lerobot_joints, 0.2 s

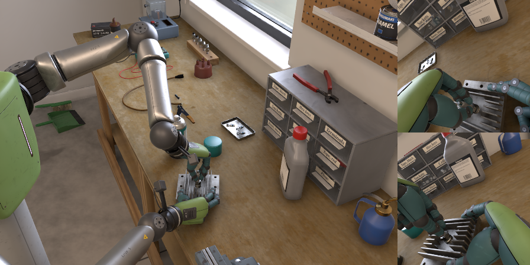R joints 56 20 -86 89 9 -16 128, 539 171 35, -11 91 -40, 99 12 1, 79, tips 16 2 125, 23 95 126, 7 95 126, -10 43 56, -22 42 51. L joints 105 36 -123 110 62 -84 127, 535 213 65, -1 0 -100, -67 -74 1, 1, tips 16 -38 124, 23 -52 125, 6 -55 125, -10 -40 59, -21 -40 54. Camera 682 -644 887, -13 79 -60, 99 16 -1
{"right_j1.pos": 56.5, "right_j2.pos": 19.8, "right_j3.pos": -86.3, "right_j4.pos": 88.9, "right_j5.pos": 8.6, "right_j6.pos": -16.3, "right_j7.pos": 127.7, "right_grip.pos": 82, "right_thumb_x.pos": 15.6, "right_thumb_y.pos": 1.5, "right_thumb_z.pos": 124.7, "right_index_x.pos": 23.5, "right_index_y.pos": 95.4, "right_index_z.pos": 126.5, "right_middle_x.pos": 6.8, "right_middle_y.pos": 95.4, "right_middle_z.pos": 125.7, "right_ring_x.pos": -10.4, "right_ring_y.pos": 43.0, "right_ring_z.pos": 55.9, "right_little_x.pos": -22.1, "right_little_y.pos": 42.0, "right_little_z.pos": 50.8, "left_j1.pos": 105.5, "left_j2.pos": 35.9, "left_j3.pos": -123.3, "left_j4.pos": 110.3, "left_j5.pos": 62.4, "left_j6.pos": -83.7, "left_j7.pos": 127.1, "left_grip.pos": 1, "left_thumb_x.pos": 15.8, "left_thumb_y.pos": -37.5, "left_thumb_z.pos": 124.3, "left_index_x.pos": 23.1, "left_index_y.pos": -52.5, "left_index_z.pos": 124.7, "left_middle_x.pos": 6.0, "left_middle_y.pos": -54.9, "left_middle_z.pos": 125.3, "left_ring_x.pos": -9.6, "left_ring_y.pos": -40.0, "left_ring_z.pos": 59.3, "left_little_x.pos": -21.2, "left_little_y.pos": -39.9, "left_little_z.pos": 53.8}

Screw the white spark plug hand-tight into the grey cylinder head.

{"right_j1.pos": 56.7, "right_j2.pos": 19.9, "right_j3.pos": -86.5, "right_j4.pos": 88.9, "right_j5.pos": 9.0, "right_j6.pos": -16.4, "right_j7.pos": 127.7, "right_grip.pos": 67, "right_thumb_x.pos": 16.0, "right_thumb_y.pos": 12.7, "right_thumb_z.pos": 125.3, "right_index_x.pos": 22.9, "right_index_y.pos": 89.4, "right_index_z.pos": 127.4, "right_middle_x.pos": 5.5, "right_middle_y.pos": 90.4, "right_middle_z.pos": 125.8, "right_ring_x.pos": -10.8, "right_ring_y.pos": 42.5, "right_ring_z.pos": 55.6, "right_little_x.pos": -21.7, "right_little_y.pos": 42.0, "right_little_z.pos": 50.7, "left_j1.pos": 106.0, "left_j2.pos": 45.1, "left_j3.pos": -124.1, "left_j4.pos": 116.6, "left_j5.pos": 50.4, "left_j6.pos": -69.0, "left_j7.pos": 104.4, "left_grip.pos": 0, "left_thumb_x.pos": 15.6, "left_thumb_y.pos": -48.7, "left_thumb_z.pos": 120.4, "left_index_x.pos": 22.2, "left_index_y.pos": -48.3, "left_index_z.pos": 123.6, "left_middle_x.pos": 5.5, "left_middle_y.pos": -48.9, "left_middle_z.pos": 122.3, "left_ring_x.pos": -9.7, "left_ring_y.pos": -41.0, "left_ring_z.pos": 57.2, "left_little_x.pos": -21.1, "left_little_y.pos": -40.8, "left_little_z.pos": 52.4}
